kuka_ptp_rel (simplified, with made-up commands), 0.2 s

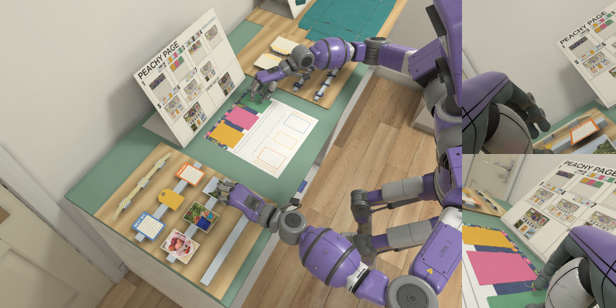R joints 65 58 -35 98 73 -34 3, 614 -243 29, 31 33 -89, 86 30 41, 10, tips 15 29 125, 15 63 126, 6 44 75, -10 40 66. L joints 92 61 -76 99 -18 -14 96, 665 205 83, 65 -29 -70, -65 26 -71, 20, tips 15 -29 124, 24 -64 126, 7 -64 125, -10 -40 66. Torso joints 363. Base. Camera 581 652 947, 8 -56 -82, -99 -15 0

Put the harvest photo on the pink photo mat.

R: PTP_REL {A1 -0.76, A2 -0.22, A3 -0.15, A4 -0.21, A5 -0.24, A6 0.82, A7 -0.32}
R: GRIP(9.2)
L: PTP_REL {A1 -3.83, A2 0.94, A3 5.78, A4 -6.21, A5 -2.26, A6 8.14, A7 0.68}
L: GRIP(19.6)
